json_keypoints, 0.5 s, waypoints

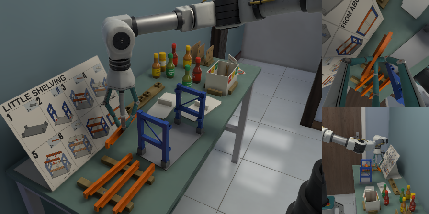R 604 48 88, 1 4 -100, -99 -15 -1, 6, tips 0 -13 200, 6 5 198, -5 5 198. Base. Camera 125 614 636, 43 -72 -55, -86 -51 0
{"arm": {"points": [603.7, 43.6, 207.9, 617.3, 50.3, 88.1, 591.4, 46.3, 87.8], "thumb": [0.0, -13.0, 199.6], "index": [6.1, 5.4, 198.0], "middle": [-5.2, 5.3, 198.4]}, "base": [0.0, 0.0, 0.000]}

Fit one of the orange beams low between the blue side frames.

{"arm": {"points": [554.4, -46.2, 244.8, 568.4, -45.5, 125.2, 548.4, -44.3, 124.6], "thumb": [0.0, -1.3, 195.9], "index": [-0.8, -0.8, 195.0], "middle": [3.5, -1.9, 194.5]}, "base": [0.0, -0.2, 0.000]}
